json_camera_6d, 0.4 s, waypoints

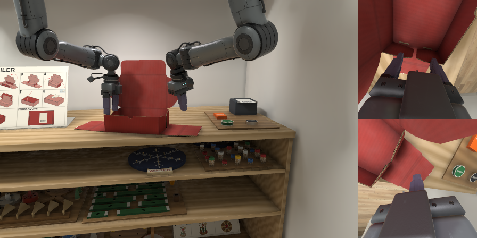R 19 -50 1097, 13 88 45, 79 -37 50, 0. L -303 -41 1157, -7 96 26, -17 24 -95, 73. Base. Camera 324, 0 -97 -24
{"right": {"position": [0.019, -0.050, 1.097], "rotation": [-0.605, -0.294, 0.740, 0.786, -0.371, 0.495], "gripper": 0.000}, "left": {"position": [-0.303, -0.041, 1.157], "rotation": [0.983, 0.110, -0.148, -0.171, 0.244, -0.955], "gripper": 0.073}, "base": [0.000, 0.000, 0.000]}

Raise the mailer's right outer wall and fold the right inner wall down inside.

{"right": {"position": [0.059, -0.036, 1.093], "rotation": [-0.345, -0.302, 0.889, 0.924, -0.277, 0.264], "gripper": 0.000}, "left": {"position": [-0.302, -0.031, 1.155], "rotation": [0.982, 0.109, -0.152, -0.175, 0.239, -0.955], "gripper": 0.074}, "base": [0.000, 0.000, 0.000]}
